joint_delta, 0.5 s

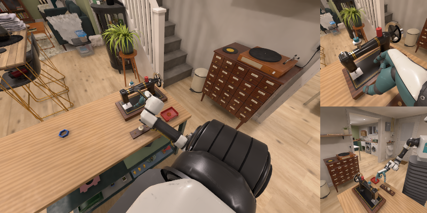R joints -5 24 113 -8 -60 98, 484 -375 180, 66 27 -71, 38 -93 0, 50, tips 15 2 125, 15 92 126, 6 44 74, -10 41 65, -22 40 58. Torso joints 431. Base. Head -49 49. Camera 42 -64 732, 43 -50 -76, -76 -65 0

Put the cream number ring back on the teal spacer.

R343436497507714402499t500500500i500500500m500500500r500499500l501499502 B500500500
